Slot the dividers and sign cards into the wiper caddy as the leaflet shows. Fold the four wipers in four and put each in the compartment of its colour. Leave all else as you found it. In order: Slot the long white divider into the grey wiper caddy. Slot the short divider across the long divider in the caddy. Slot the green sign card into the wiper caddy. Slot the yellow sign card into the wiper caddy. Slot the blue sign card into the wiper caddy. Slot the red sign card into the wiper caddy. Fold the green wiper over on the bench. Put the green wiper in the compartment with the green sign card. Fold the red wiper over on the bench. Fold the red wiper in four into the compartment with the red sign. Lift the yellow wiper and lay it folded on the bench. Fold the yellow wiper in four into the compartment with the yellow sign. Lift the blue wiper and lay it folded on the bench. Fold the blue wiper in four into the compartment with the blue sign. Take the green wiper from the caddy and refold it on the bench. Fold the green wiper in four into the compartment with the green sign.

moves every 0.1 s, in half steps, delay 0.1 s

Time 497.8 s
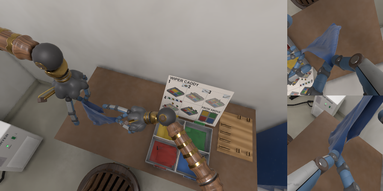C562 R473700316420558514531521593000t500498680i616500677m497511683r385500677e577663214 L433664329500600501400500494000t500503676i615500677m504489680r384500677e333565345

R504494491496504482500 L492514492500472500500
R502494489496504484500e520466524 L492514492500472500500
R502494489494504485500 L492514494500472500500
R502496489494504485500 L492514494500474500500
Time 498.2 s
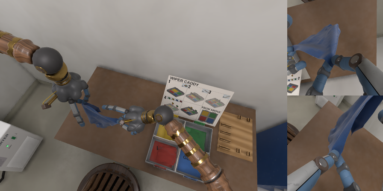C562 R474699314428568514536519591000t500498680i616500677m497511683r385500677e582656218 L431667328500600500404500472000t500503676i615500677m505489680r384500677e333566345

R500496490496502484500 L492514494500474500500
R500494490496502482500 L490514492500474498500e498502499
R500494490496504482500 L490514494501476498500
R498494490496504484500 L490512494502478500500
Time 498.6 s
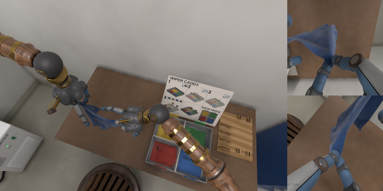C562 R475698312438577513541518590000t500498680i616500677m496511683r385500677e585649223 L430671327500600500412500453000t500502676i615500677m505489680r384500677e332566345

R498494490494502485500 L492512492500478500500
R500494492494502485500 L492514494500478500500
R498494492496504484500 L492514494500478500500
R498494492496504484500e505470538 L492512494500480500500
